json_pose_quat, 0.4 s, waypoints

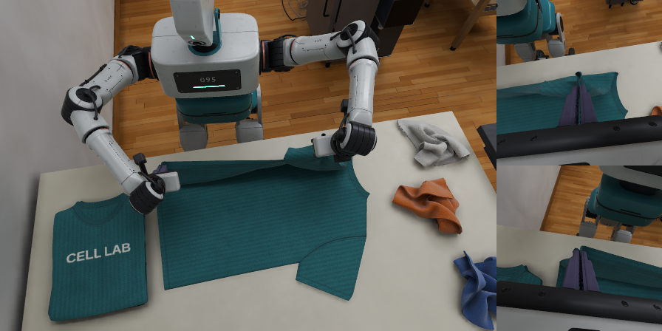R 394 -155 919, -66 -7 -75, -10 99 0, 3. L 400 328 1007, -44 -5 -90, -11 99 0, 5. Base. Camera 887 98 1871, -46 1 -89, 6 100 -2
{"right": {"position": [0.394, -0.155, 0.919], "rotation": [0.356, 0.048, -0.933, 0.018], "gripper": 0.003}, "left": {"position": [0.400, 0.328, 1.007], "rotation": [0.227, 0.051, -0.972, 0.011], "gripper": 0.005}, "base": [0.000, 0.000, 0.000]}

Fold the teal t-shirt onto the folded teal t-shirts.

{"right": {"position": [0.370, -0.157, 0.931], "rotation": [0.357, 0.048, -0.933, 0.018], "gripper": 0.001}, "left": {"position": [0.353, 0.323, 1.033], "rotation": [0.219, 0.052, -0.974, 0.012], "gripper": 0.004}}
